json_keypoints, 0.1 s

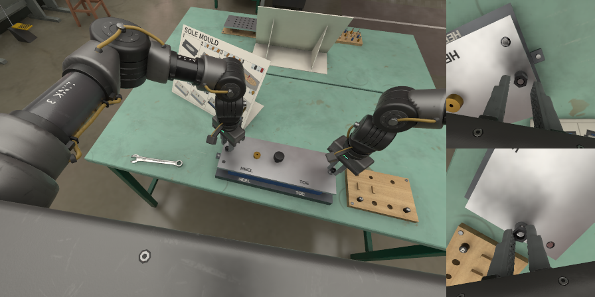R 470 -317 895, 0 0 -100, 74 67 -1, 16. L 508 55 900, 1 0 -100, 65 76 0, 28. Base. Head 9 59. Camera 118 11 1514, 52 8 -85, 15 -99 0
{"right": {"points": [470.1, -316.6, 1014.9, 456.2, -329.1, 895.0, 483.0, -305.0, 894.8]}, "left": {"points": [506.9, 54.9, 1019.9, 523.3, 72.9, 900.0, 491.9, 36.4, 899.9]}, "base": [0.0, 0.0, 0.000], "head": [0.155, 1.021]}

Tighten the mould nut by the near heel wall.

{"right": {"points": [469.9, -316.6, 1010.5, 462.0, -323.6, 890.5, 477.0, -310.2, 890.5]}, "left": {"points": [504.8, 56.5, 1005.0, 521.2, 74.5, 885.0, 489.8, 37.9, 885.0]}, "base": [-0.1, 0.0, 0.000], "head": [0.154, 1.021]}
